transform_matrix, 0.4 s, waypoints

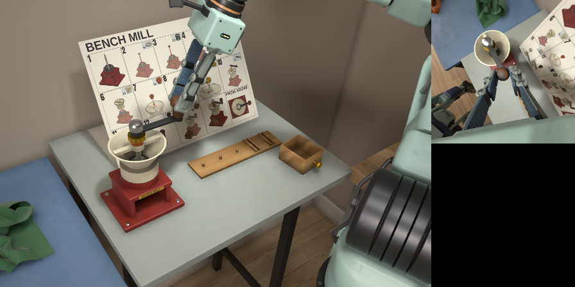R 454 -185 236, 28 32 -91, 75 -66 0, 28. Base. Camera 82 413 679, 34 -71 -62, -88 -47 5
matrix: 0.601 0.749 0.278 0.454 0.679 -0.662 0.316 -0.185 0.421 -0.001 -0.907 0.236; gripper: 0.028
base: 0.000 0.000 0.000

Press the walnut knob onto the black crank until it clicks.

matrix: 0.602 0.749 0.277 0.454 0.680 -0.662 0.315 -0.184 0.419 -0.002 -0.908 0.228; gripper: 0.021
